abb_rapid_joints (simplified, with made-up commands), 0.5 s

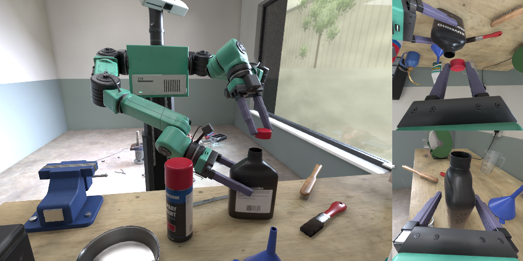R joints 69 3 -98 59 110 -5 146, 603 188 97, 43 82 -38, 88 -47 0, 80. L joints 70 52 -70 112 45 -85 69, 589 219 234, 59 14 -80, -23 97 0, 39. Torso joints 824. Camera 1037 -51 375, -93 22 -28, 22 97 1
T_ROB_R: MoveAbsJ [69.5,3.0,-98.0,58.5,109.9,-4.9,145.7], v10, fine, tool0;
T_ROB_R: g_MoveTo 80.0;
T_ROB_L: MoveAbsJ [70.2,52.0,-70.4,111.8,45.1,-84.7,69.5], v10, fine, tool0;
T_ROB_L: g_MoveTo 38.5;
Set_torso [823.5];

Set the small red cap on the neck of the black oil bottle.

T_ROB_R: MoveAbsJ [68.3,3.2,-96.0,58.4,109.0,-5.6,144.8], v20, fine, tool0;
T_ROB_R: g_MoveTo 59.1;
T_ROB_L: MoveAbsJ [70.2,52.0,-70.4,111.7,45.1,-84.7,69.5], v10, fine, tool0;
T_ROB_L: g_MoveTo 0.0;
